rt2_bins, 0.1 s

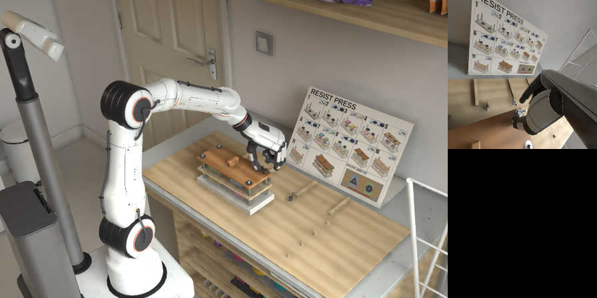R 609 81 146, 0 0 -100, 82 -58 0, 24, tips 21 32 177, 22 93 178, 9 62 105, -14 57 94, -30 55 85. Base. Camera -289 -1033 1185, 45 69 -56, 82 -58 -5

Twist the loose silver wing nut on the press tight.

0 125 128 127 128 128 128 225 127 133 127 127 132 127 128 127 127 128 128 127 128 128 127 128 128 128
